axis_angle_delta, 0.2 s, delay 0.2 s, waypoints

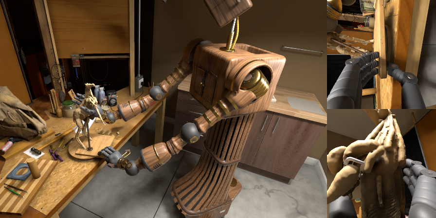R 796 -217 294, 70 22 68, 24 -97 6, 100, tips 0 -57 145, 23 61 147, 0 61 147, -23 62 147. L 711 -58 34, 52 -83 -19, -10 16 -98, 9, tips 0 14 144, 23 -13 146, 0 -13 146, -23 -13 146. Camera 757 821 844, -36 -79 -50, -92 38 7

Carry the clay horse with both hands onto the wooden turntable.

right position: 0.1 0.0 0.0; rotation: -0.26 0.06 -0.96 0.6; gripper: 10.3; thumb: 0.0 -0.4 0.0; index: 0.0 -0.1 0.0; middle: 0.0 -0.2 0.0; ring: 0.0 -0.3 0.0
left position: 0.0 -0.1 -0.4; rotation: 0.62 0.53 -0.58 0.9; gripper: 0.0; thumb: 0.0 -2.6 -1.5; index: 0.0 1.5 -0.6; middle: 0.0 1.4 -0.6; ring: 0.0 1.6 -0.7
